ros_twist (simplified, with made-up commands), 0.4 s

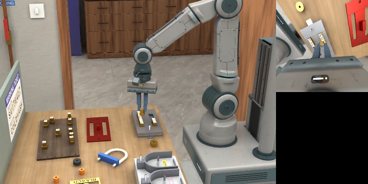R 362 -46 91, 0 0 -100, 94 -33 0, 12. Base. Camera 578 1313 737, -13 -91 -39, -99 14 0

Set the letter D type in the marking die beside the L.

twist: {linear: {x: -0.095, y: -0.048, z: -0.045}, angular: {x: 0.01, y: -0.02, z: 0.60}}
gripper: {position: 0.000}
cmd_vel: {linear: {x: 0.000, y: 0.000}, angular: {z: 0.000}}
